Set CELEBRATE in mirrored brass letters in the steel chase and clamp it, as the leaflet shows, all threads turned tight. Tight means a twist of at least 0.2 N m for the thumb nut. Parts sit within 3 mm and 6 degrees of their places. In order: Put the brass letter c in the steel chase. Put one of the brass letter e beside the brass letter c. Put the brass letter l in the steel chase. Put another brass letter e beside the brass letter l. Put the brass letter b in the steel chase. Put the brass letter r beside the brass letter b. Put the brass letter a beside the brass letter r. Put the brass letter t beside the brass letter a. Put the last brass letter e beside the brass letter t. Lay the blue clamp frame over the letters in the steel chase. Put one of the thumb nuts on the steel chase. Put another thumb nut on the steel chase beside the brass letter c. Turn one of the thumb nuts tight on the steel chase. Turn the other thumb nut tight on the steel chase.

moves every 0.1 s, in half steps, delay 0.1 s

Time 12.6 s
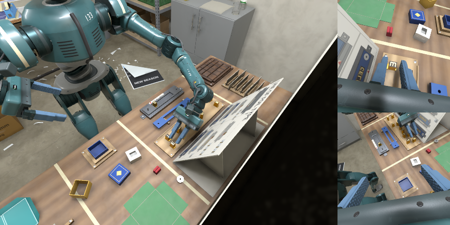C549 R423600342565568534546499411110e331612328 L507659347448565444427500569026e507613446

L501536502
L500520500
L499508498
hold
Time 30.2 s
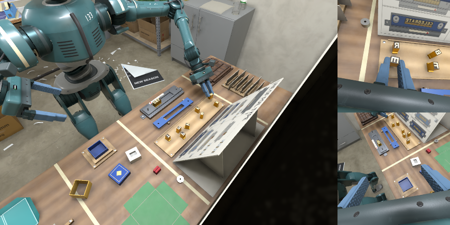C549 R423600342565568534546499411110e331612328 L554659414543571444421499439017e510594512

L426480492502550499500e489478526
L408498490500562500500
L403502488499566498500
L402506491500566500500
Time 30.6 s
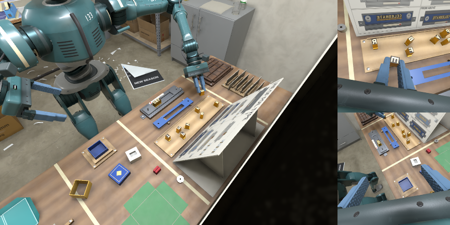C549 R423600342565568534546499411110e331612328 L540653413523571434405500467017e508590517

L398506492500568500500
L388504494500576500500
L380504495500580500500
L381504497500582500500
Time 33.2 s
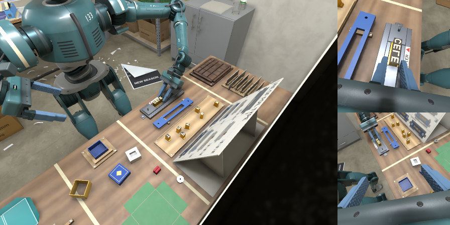C549 R423600342565568534546499411110e331612328 L493663411451570449427499568026e512596508

L506462498501502497500
L524464489507516491500
L543476479515532483500
L566490470520544475500
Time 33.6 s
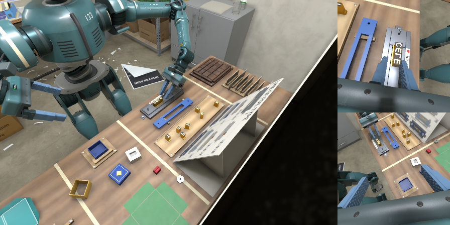C549 R423600343566568534546499411110e331612328 L496657409450574455433500574026e513594506

L581500465522552468500
L587504460520556462500
L591506459515558460500e510476381
L594506460512558459500
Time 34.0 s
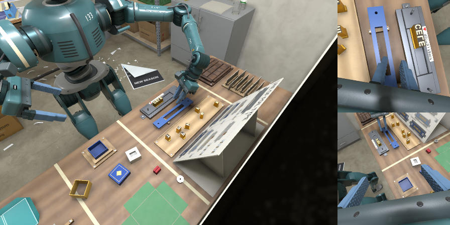C549 R423600342565568534546499411110e331612328 L514657401459590486467500594026e518592483

L593504458508556459500
L594504455501556457500
L592504456497556458500
L574504463498544467500
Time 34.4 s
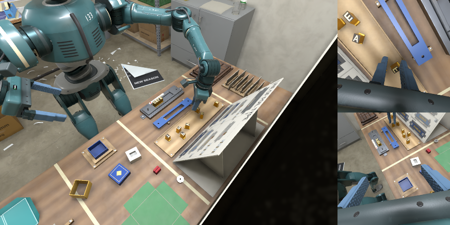C549 R423600342565568534546499411110e331612328 L534657391486599501509500600026e517588462

L550502474498530477500
L527502487498516488500
hold
hold
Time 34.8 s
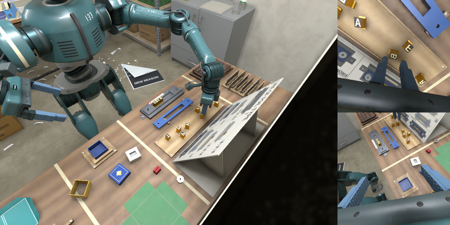C549 R423600342565568534546499411110e331612328 L543658387499600501528499596026e515588454

hold
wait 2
L499518498497500499500
L499536496497502499500
L499540498
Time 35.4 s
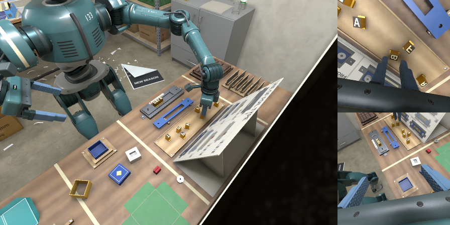C549 R423600342566568534546499411110e331612328 L543661387500600500528500596026e515589454

L499536498
L500520500
hold
L500500500
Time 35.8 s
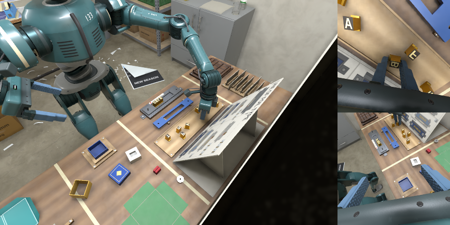C549 R423600342565568534546499411110e331612328 L543666386500600500528500596026e514592453

hold
L500500500500500500474
hold
hold
hold
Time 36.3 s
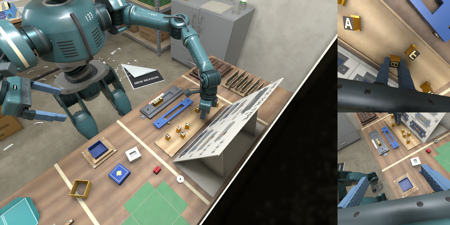C549 R423600342565568534546499411110e331612328 L543666386500600500528500596018e514592453

L500496500
L500476500
L498452501
L486442508500492500500
L470446518500480500500
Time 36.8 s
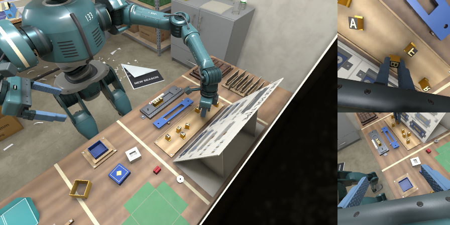C549 R423600342565568534546499411110e331612328 L543661386500600500528500596017e515590454

L445466534500460500500
L420488548499446503500e512472566
L408500555499438503500e509476567
L404500556501436502500e505488564
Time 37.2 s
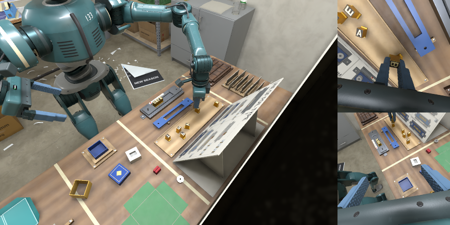C549 R423600342565568534546499411110e331612328 L532654393501600499502501600017e518583466

L405502554501436502500e503494557
L405502554501436502500e500492545
L408502555501436502500
L411502552501440502500
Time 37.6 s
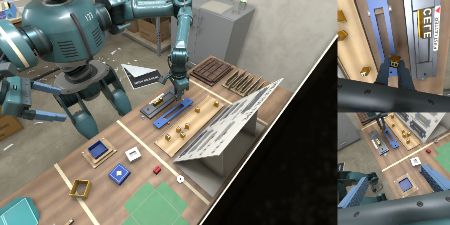C549 R423600342565568534546499411110e331612328 L511654405501600499455501589017e518581478

L433510538501456502500
L464516523501474502500
L484512508501488502500
L494504502
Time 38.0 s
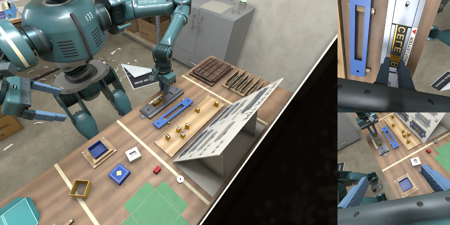C549 R423600342566568534546499411110e331612328 L497656414501600500428501570017e518581483

hold
hold
L502518499
L504534499502498499500
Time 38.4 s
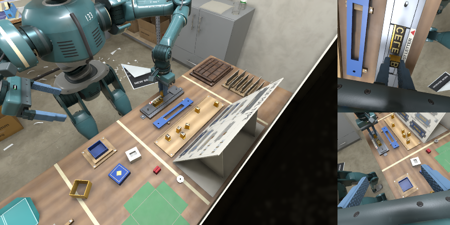C549 R423600342565568534546499411110e331612328 L496657414500600500427500569017e518582483

L502534499
L499526498
L499518498
L497512497
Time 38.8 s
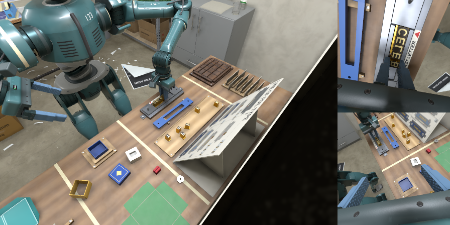C549 R423600342565568534546499411110e331612328 L496664414501600501427500568017e518585482

hold
L500502500500500500510
L500502500500500500509
hold
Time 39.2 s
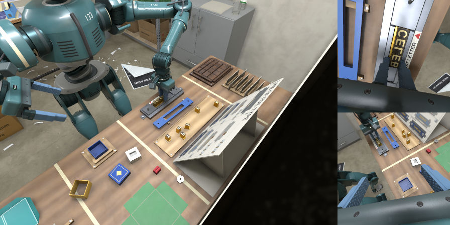C549 R423600342565568534546499411110e331612328 L496665414500600501427500568024e519585481

hold
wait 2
L502480499
L506460500
L529460497e499474513
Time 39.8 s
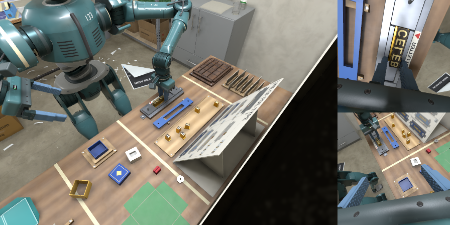C549 R423600342565568534546499411110e331612328 L496663414501600501427500568026e519585481

L558474495
L581488493
L595498491
L601502489
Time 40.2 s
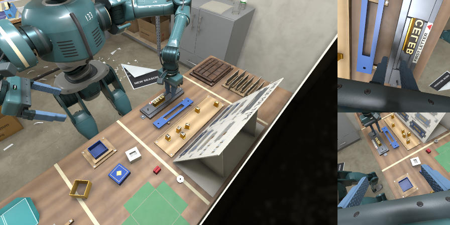C549 R423600342566568534546499411110e331612328 L507657413500600501427500568026e518581484

L601502489
L599502490
L600502492498500501500
L600502492
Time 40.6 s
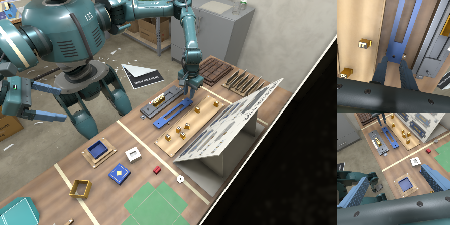C549 R423600342566568534546499411110e331612328 L530657410500600501427499568026e518583481

L597502491
L599502490
L594502489
L574502493
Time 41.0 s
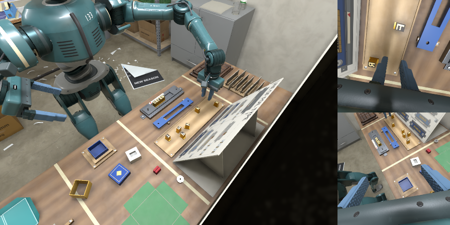C549 R423600342565568534546499411110e331612328 L551658408499600500427499568026e518586473

L552500495
L527500498
hold
hold
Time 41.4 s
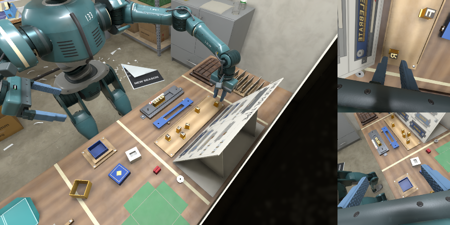C549 R423600342565568534546499411110e331612328 L563658407499600500427499568026e517588464

hold
L501516497
L500534496499500498500
L499542496
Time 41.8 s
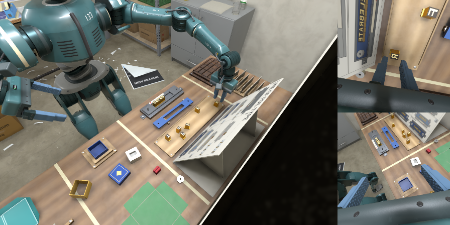C549 R423600342566568534546499411110e331612328 L563660406500600500427500568026e517589464

L499536498
L500520500
L500506500
hold
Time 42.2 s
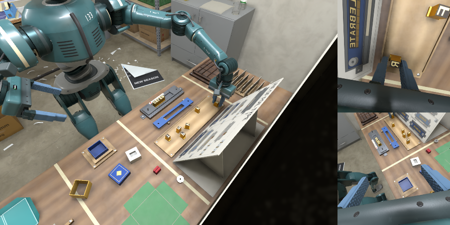C549 R423600342565568534546499411110e331612328 L563666406500600500427500568026e517593462

hold
L501500502500502500474
hold
L500500500500500500500
hold
